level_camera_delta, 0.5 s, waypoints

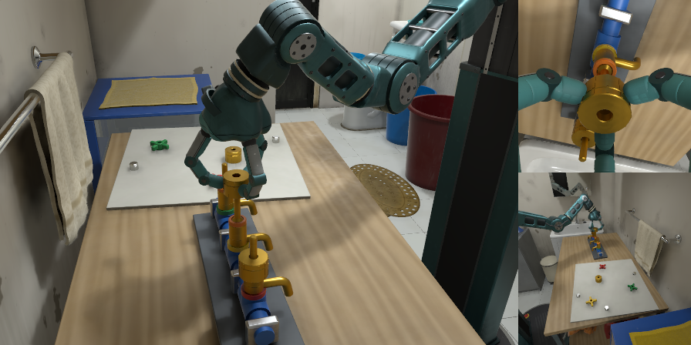R -33 344 610, -1 100 1, 100 1 -2, 34, tips 0 -25 136, 22 13 136, -22 13 136. Base. Camera 504, 0 46 89, 100 0 0

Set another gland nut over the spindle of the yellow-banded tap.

R500532500500500500485t500513492i480489486m520489486 B500500500
